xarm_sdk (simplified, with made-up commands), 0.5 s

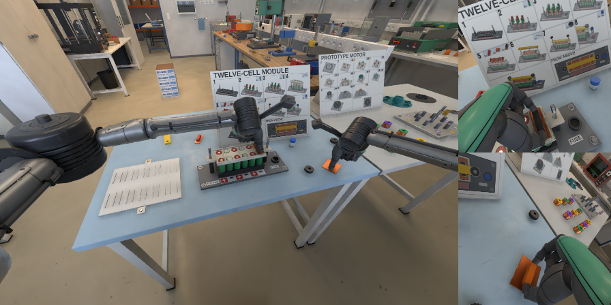R 599 -323 20, 1 0 -100, 78 -63 1, 21, tips 14 22 124, 15 71 125, 6 45 63, -10 42 56, -22 42 51. L 582 -40 100, 12 -35 -93, -94 -34 1, 21, tips 14 -22 124, 15 -72 126, 7 -45 63, -10 -43 56, -22 -42 51. Base. Head 6 35. Camera 143 9 452, 74 8 -67, 10 -99 -1
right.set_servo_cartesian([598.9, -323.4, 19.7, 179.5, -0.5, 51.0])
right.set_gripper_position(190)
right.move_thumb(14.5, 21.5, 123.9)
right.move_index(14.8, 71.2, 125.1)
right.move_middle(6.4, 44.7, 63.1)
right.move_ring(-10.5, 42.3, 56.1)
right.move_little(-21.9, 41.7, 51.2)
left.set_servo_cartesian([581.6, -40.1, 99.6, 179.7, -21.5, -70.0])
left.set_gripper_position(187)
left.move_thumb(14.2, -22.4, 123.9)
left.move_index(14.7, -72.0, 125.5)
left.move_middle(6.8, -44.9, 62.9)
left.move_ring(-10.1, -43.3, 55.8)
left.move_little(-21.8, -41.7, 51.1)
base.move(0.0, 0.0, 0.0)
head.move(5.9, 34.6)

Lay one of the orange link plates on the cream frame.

right.set_servo_cartesian([598.9, -323.3, 19.9, 179.6, -0.5, 51.0])
right.set_gripper_position(54)
right.move_thumb(15.3, 35.5, 120.9)
right.move_index(17.2, 58.2, 122.6)
right.move_middle(6.5, 44.8, 63.1)
right.move_ring(-10.2, 42.2, 56.1)
right.move_little(-21.3, 41.2, 51.6)
left.set_servo_cartesian([582.5, -41.3, 102.5, 180.3, -18.1, -69.3])
left.set_gripper_position(52)
left.move_thumb(16.1, -36.4, 120.9)
left.move_index(16.7, -57.5, 122.5)
left.move_middle(6.8, -44.5, 62.9)
left.move_ring(-10.4, -42.8, 55.9)
left.move_little(-21.1, -40.9, 51.9)
base.move(0.1, -0.1, 0.0)
head.move(5.9, 34.5)
